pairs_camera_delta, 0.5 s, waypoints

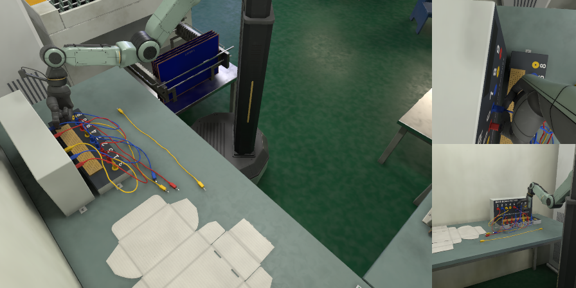R -589 -55 1143, 11 98 -17, -23 19 95, 0, tips 18 43 128, 25 67 132, 8 54 76, -13 52 68. Base. Camera 1761, 0 -63 -78

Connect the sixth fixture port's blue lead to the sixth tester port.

position x=+5 y=-3 z=+2 rotation rx=+0.1 ry=+0.0 rz=-0.1 grip=+1 thumb thumb_x=+9 thumb_y=+31 thumb_z=-21 index index_x=+7 index_y=-30 index_z=-23 middle middle_x=+0 middle_y=-1 middle_z=+1 ring ring_x=+0 ring_y=+0 ring_z=-1 | base forward=+0 left=+0 turn_left=+0.0
